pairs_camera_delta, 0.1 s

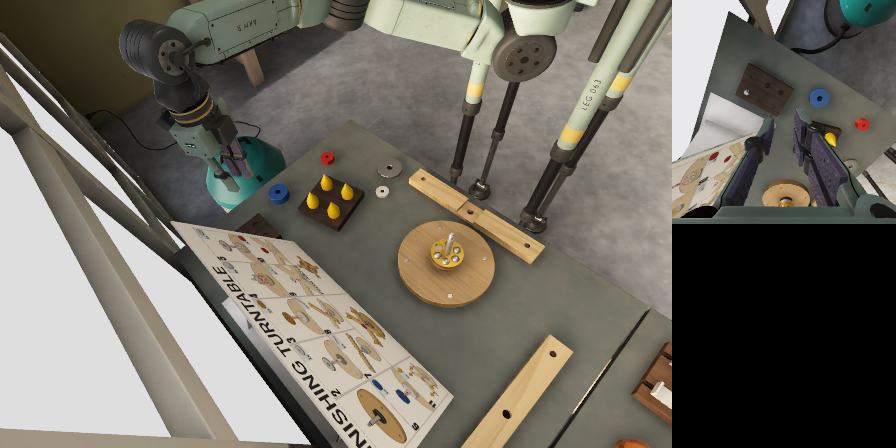R -187 -88 664, 17 55 82, 32 -82 48, 25. Base. Camera 661, -14 -53 -84

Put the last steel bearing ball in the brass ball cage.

position x=-18 y=+35 z=+16 rotation rx=+1.7 ry=+5.0 rz=+7.3 | base forward=+0 left=+0 turn_left=+0.0
